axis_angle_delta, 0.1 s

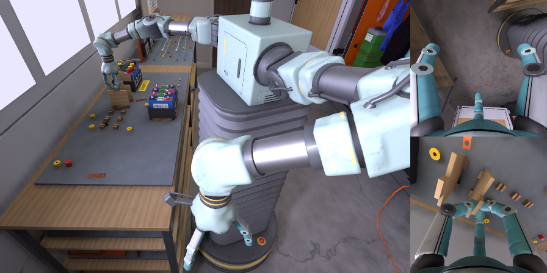R 521 -600 148, 0 0 -100, 35 94 0, 4, tips 0 -11 146, 6 7 143, -5 7 144. L 334 418 235, 0 0 -100, 0 -100 0, 142, tips 0 82 147, 71 -41 147, -71 -41 147. Base. Camera 438 640 729, -27 -72 -64, -94 34 1

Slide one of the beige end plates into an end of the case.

right position: 0.0 0.1 1.2; rotation: 0.95 -0.30 0.12 0.1; gripper: 0.9; thumb: 0.0 2.2 -1.3; index: -1.4 -1.7 -1.2; middle: 1.5 -1.8 -1.4
left position: 0.0 0.0 0.0; rotation: 0.99 0.13 0.08 0.1
base: 0.0 0.0 0.0
